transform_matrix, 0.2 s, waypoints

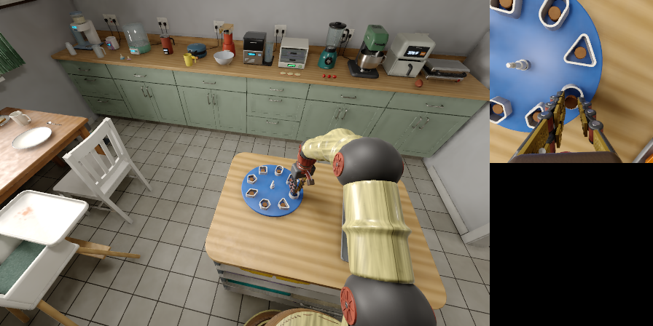R 669 167 81, 1 1 -100, 54 -84 0, 23. Base. Camera 54 220 915, 62 22 -75, 33 -94 0
matrix: 0.843 0.538 0.010 0.669 0.538 -0.843 0.006 0.167 0.012 0.000 -1.000 0.081; gripper: 0.023
base: 0.000 0.000 0.000

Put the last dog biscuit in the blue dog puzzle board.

matrix: 0.843 0.538 0.009 0.670 0.538 -0.843 0.006 0.167 0.011 -0.001 -1.000 0.066; gripper: 0.021
